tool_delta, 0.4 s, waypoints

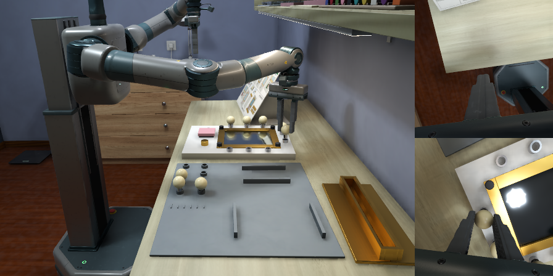R 277 433 1205, 0 100 0, -82 0 57, 34. L -65 210 1752, 0 100 0, -5 0 -100, 0. Base. Camera 512, -1 36 93, 100 3 0

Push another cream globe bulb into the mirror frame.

R500500515500500500492 L500500500500500500501 B500500500
